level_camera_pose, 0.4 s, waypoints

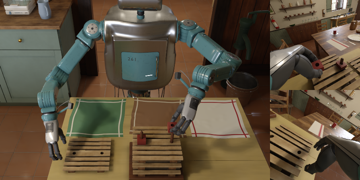R -309 930 762, 22 98 -1, -6 0 -100, 68, tips 15 6 124, 21 89 125, 4 89 125. L 147 758 732, -50 87 0, 1 1 100, 29, tips 16 -23 124, 21 -67 125, 5 -68 125. Base. Camera 1779, 0 62 78, 100 0 0
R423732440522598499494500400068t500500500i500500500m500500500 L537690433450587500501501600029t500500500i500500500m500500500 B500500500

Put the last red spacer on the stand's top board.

R423732440520598499493501400069 L538690433450587500500501600015t501487497i500508498m499503499
